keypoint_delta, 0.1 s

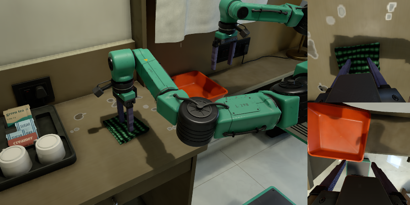R 277 464 976, 0 100 0, 85 0 52, 80. L -97 550 694, 0 100 0, 57 0 -82, 50. Camera 644, 0 56 83, 100 0 0

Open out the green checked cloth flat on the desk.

R500500499499499500499499500 L510501463502500495500500504
